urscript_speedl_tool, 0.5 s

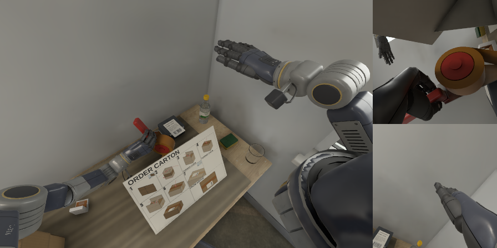R 131 286 404, -33 82 46, -47 -57 67, 28, tips 56 104 74, 26 140 101, 4 153 102, -18 145 98, -40 123 85. L -170 630 454, 19 11 98, -91 40 13, 15, tips 13 -32 124, 17 -62 124, 3 -62 124, -13 -62 121, -28 -61 109. Base. Head -20 50. Camera 839, 0 77 64, 100 0 0

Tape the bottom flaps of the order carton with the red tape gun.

speedl(in_tool([-0.001, 0.000, 0.000, 0.00, 0.00, 0.00]), a=5) # right
rq_move(182) # right
set_thumb([0.000, 0.000, 0.000]) # right
set_index([0.000, 0.000, 0.000]) # right
set_middle([0.000, 0.000, 0.000]) # right
set_ring([0.000, 0.000, 0.000]) # right
set_little([0.000, 0.000, 0.000]) # right
speedl(in_tool([-0.023, -0.050, -0.005, 0.17, -0.04, 0.17]), a=5) # left
rq_move(254) # left
set_thumb([0.002, -0.001, 0.000]) # left
set_index([0.000, 0.000, 0.000]) # left
set_middle([0.000, 0.000, 0.000]) # left
set_ring([0.000, 0.000, 0.000]) # left
set_little([0.002, 0.003, -0.001]) # left
set_base([0.000, 0.000, 0.000])
set_head([0.00, 0.00])
